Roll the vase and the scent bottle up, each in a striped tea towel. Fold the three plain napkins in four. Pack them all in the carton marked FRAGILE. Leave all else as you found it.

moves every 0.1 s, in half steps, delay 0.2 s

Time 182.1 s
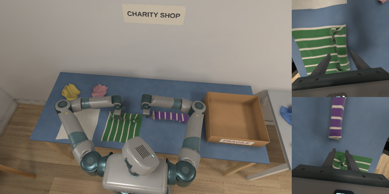C557 R503828421500600506490506401040e585767395 L449840426501600506510494599082e368759395

R516494505 L508496507
L504498502498500501503
hold
R502498499500500500500
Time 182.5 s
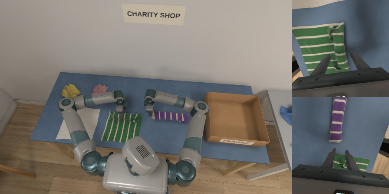C557 R507827422500600501490501400040e587766395 L450840428500600500510500600085e372759397

hold
hold
R500498497
hold
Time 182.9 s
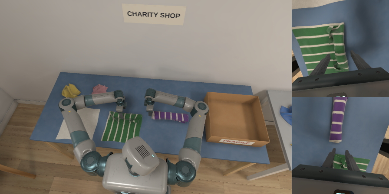C557 R507827423500600500490500400040e587766395 L450840428500600500510500600085e372759397

hold
L499506498500500500497
L499514498500500500495
L496528498
L494536499500500500497
L493542498
